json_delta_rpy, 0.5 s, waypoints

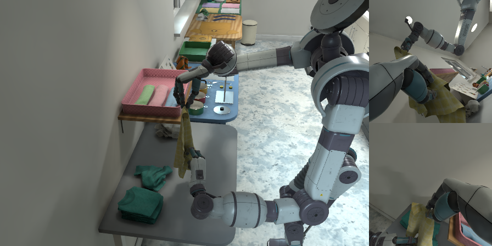R 634 177 1237, 13 34 -93, 97 15 19, 0, tips 21 44 154, 30 63 155, 5 62 155. L 605 197 964, 46 -84 -27, 6 33 -94, 25, tips 21 -35 153, 30 -81 155, 6 -81 154. Base. Camera 456 1285 1892, 13 -82 -56, -99 -15 -1

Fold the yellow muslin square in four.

{"right": {"position": {"x": 0.0, "y": -0.1, "z": 0.1}, "thumb": {"thumb_x": 1.3, "thumb_y": 13.3, "thumb_z": -3.7}, "index": {"index_x": -0.5, "index_y": -8.2, "index_z": -2.7}, "middle": {"middle_x": 0.6, "middle_y": -4.5, "middle_z": -2.3}}, "left": {"grip": 0.14, "thumb": {"thumb_x": 0.0, "thumb_y": -5.0, "thumb_z": 0.0}, "index": {"index_x": 0.0, "index_y": 6.0, "index_z": 0.0}, "middle": {"middle_x": 0.0, "middle_y": 5.0, "middle_z": 0.0}}, "base": {"forward": 0.1, "left": -0.1, "turn_left": 0.0}}
